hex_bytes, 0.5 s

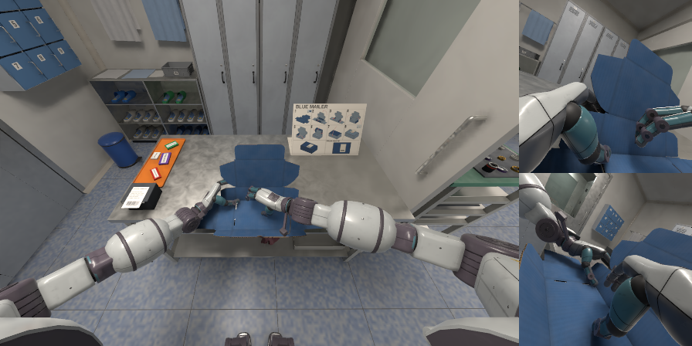R -12 688 425, -35 89 28, -68 -45 57, 75, tips 22 12 153, 30 108 155, 6 108 154. L -110 688 498, 88 40 27, 11 38 -92, 61, tips 8 -20 151, 30 -101 155, 6 -101 155. Base. Head 0 48. Camera 1532, 0 74 67, 100 0 0

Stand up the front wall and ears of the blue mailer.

8008008008008008004817FF7C97F68008008008008008008F393D7BA7F47EA8355BD8A483B829800800800800800800802802802800800
